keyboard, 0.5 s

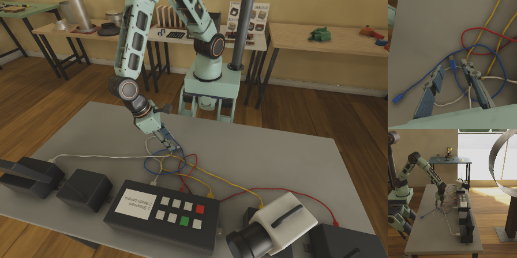R -96 533 452, 37 93 8, 21 1 -98, 45. Base. Camera 1398, 0 72 70, 100 0 0

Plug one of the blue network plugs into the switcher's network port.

> d1 f2 x19
